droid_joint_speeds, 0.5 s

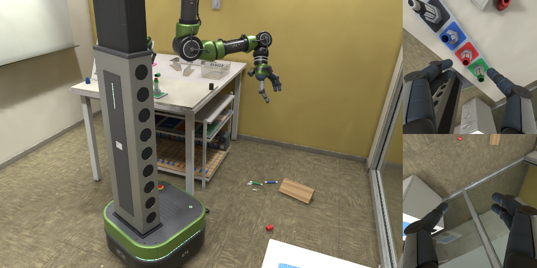R joints 25 -11 107 -29 -108 -26, 364 -439 957, 30 -35 -89, 95 9 29, 80, tips 0 -49 146, 12 48 147, -12 48 147. L joints 52 -15 111 39 -89 101, 315 412 955, -1 1 -100, 87 -49 -1, 62, tips 0 40 146, 12 -39 146, -12 -39 147. Torso joints 808. Base. Camera -867 -1128 1437, 66 60 -45, 68 -73 2

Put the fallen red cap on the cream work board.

[0.59, -0.10, 0.07, -0.15, 0.18, -0.42, 0.36, 0.000, 0.000, 0.000, 0.000, 0.000, 0.000, 0.000, 0.000, 0.000, -0.48, -0.03, 0.07, 0.03, -0.17, -0.14, 0.50, 0.000, 0.000, 0.000, 0.000, 0.000, 0.000, 0.000, 0.000, 0.000, 0.000, 0.000, 0.000, 0.000]
